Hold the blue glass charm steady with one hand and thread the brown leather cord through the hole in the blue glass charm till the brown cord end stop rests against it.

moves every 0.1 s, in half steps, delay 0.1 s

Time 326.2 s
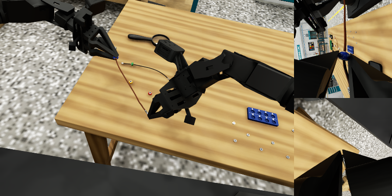C553 R514599313439579494436446445003 L493588351588530463483593534013

hold
hold
hold
R497486496
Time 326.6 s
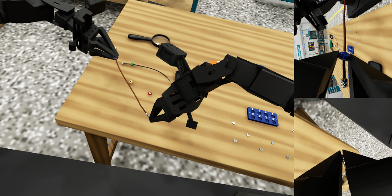C553 R515600312439579494436446446003 L493588351588530463483593534013

L498474503500498496500
R497496505504498497500 L496476503497494501500
R496506516502496492500 L496482503493488508500
R500522525504494484500 L497504505484480521500
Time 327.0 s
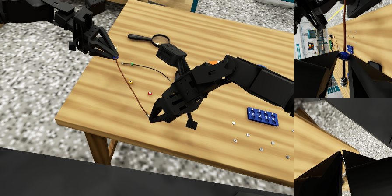C553 R515600312439579494436447445003 L493588351588530464481593532013

R502530533506492478500 L496526507478474531500
R505534535508490473500 L499538506473470540500
R508536534509490471500 L501548507473470544500
R507536532509490471500 L501552507472470546500
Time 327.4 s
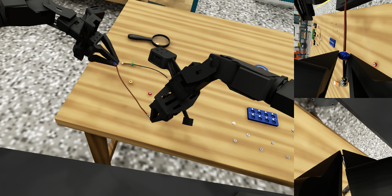C553 R516608316451587493431456442003 L493597353586543472459590513013

R506538531511490472500 L501556510472470546500
R506540531512490470500 L502554513474468547500
R505542532512488470500 L502552517474468547500
R505544535510488469500 L500552516474470547500
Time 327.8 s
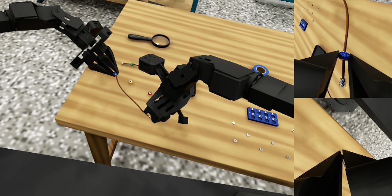C553 R519616320467594494428471437003 L492610355575562476434574486013

R504544537509488471500 L500552516472470546500
R504544534509490471500 L500552516472470546500
R504544534511490472500 L500552516472470546500
R503542531511490472500 L501550514474472543500
